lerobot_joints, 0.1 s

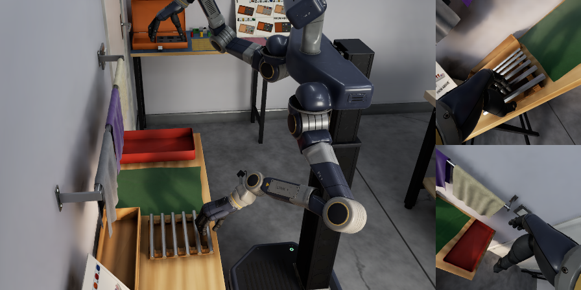R joints 53 99 -31 81 70 -115 18, 484 -341 492, 0 0 -100, 100 0 0, 96, tips 15 -12 123, 21 106 124, 4 106 125, -13 107 122, -28 104 102. L joints 96 59 -138 123 -12 -51 73, 381 231 35, 21 1 -98, -98 -2 -21, 26, tips 15 -26 124, 21 -67 126, 4 -67 125, -12 -68 122, -28 -70 109. Torso joints 595. Base. Camera 492 1303 1057, -11 -83 -54, -99 12 1
{"right_j1.pos": 53.4, "right_j2.pos": 98.5, "right_j3.pos": -31.1, "right_j4.pos": 80.8, "right_j5.pos": 70.0, "right_j6.pos": -115.3, "right_j7.pos": 17.9, "right_grip.pos": 100, "right_thumb_x.pos": 15.0, "right_thumb_y.pos": -11.9, "right_thumb_z.pos": 123.1, "right_index_x.pos": 21.1, "right_index_y.pos": 105.6, "right_index_z.pos": 124.2, "right_middle_x.pos": 3.9, "right_middle_y.pos": 106.2, "right_middle_z.pos": 125.3, "right_ring_x.pos": -12.5, "right_ring_y.pos": 106.7, "right_ring_z.pos": 121.6, "right_little_x.pos": -28.2, "right_little_y.pos": 104.3, "right_little_z.pos": 102.2, "left_j1.pos": 95.8, "left_j2.pos": 58.8, "left_j3.pos": -137.8, "left_j4.pos": 123.3, "left_j5.pos": -12.2, "left_j6.pos": -51.0, "left_j7.pos": 73.3, "left_grip.pos": 27, "left_thumb_x.pos": 15.1, "left_thumb_y.pos": -26.0, "left_thumb_z.pos": 124.3, "left_index_x.pos": 21.0, "left_index_y.pos": -67.0, "left_index_z.pos": 125.7, "left_middle_x.pos": 4.1, "left_middle_y.pos": -67.2, "left_middle_z.pos": 125.4, "left_ring_x.pos": -12.5, "left_ring_y.pos": -68.1, "left_ring_z.pos": 121.7, "left_little_x.pos": -27.6, "left_little_y.pos": -69.6, "left_little_z.pos": 109.2, "t1.pos": 594.8, "forward.pos": 0.0, "left.pos": 0.0, "turn_left.pos": 0.0}

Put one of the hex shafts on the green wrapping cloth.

{"right_j1.pos": 53.3, "right_j2.pos": 98.7, "right_j3.pos": -31.1, "right_j4.pos": 80.7, "right_j5.pos": 70.0, "right_j6.pos": -115.4, "right_j7.pos": 17.9, "right_grip.pos": 100, "right_thumb_x.pos": 14.9, "right_thumb_y.pos": -11.9, "right_thumb_z.pos": 123.1, "right_index_x.pos": 21.1, "right_index_y.pos": 105.6, "right_index_z.pos": 124.3, "right_middle_x.pos": 3.9, "right_middle_y.pos": 106.2, "right_middle_z.pos": 125.3, "right_ring_x.pos": -12.6, "right_ring_y.pos": 106.7, "right_ring_z.pos": 121.6, "right_little_x.pos": -28.2, "right_little_y.pos": 104.3, "right_little_z.pos": 102.2, "left_j1.pos": 94.8, "left_j2.pos": 59.7, "left_j3.pos": -138.2, "left_j4.pos": 122.9, "left_j5.pos": -12.8, "left_j6.pos": -50.9, "left_j7.pos": 75.2, "left_grip.pos": 27, "left_thumb_x.pos": 15.1, "left_thumb_y.pos": -25.5, "left_thumb_z.pos": 124.5, "left_index_x.pos": 20.9, "left_index_y.pos": -67.0, "left_index_z.pos": 125.7, "left_middle_x.pos": 4.1, "left_middle_y.pos": -67.2, "left_middle_z.pos": 125.4, "left_ring_x.pos": -12.5, "left_ring_y.pos": -68.0, "left_ring_z.pos": 121.7, "left_little_x.pos": -27.5, "left_little_y.pos": -69.5, "left_little_z.pos": 109.2, "t1.pos": 593.8, "forward.pos": -0.2, "left.pos": 0.2, "turn_left.pos": 0.0}
